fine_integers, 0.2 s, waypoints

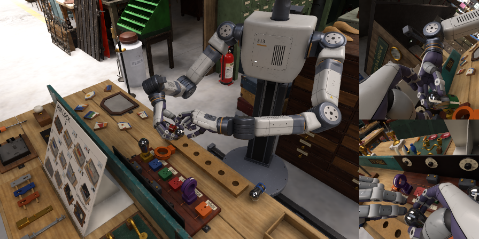R 632 -204 152, -5 83 -56, 97 -9 -21, 30, tips 15 24 124, 24 70 125, 6 69 125, -10 43 56, -22 42 50. L 635 -168 182, 25 -69 -68, 2 70 -71, 48, tips 15 -15 124, 24 -78 126, 7 -79 125, -10 -40 66, -22 -39 59. Base. Camera 1260 206 794, -67 -42 -61, -49 87 -6
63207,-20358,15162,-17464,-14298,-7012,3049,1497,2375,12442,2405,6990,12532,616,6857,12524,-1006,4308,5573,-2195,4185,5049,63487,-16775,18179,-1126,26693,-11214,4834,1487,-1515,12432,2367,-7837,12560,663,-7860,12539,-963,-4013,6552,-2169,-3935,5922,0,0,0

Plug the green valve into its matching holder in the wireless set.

63214,-20391,15166,-17461,-14296,-7014,1598,1598,3820,12103,2303,6116,12346,565,6199,12326,-1037,4248,5594,-2138,4143,5066,63330,-18180,16575,-1164,26744,-11209,4839,1494,-1490,12433,2365,-7854,12561,660,-7865,12536,-963,-4015,6564,-2156,-3935,5926,8,21,-2
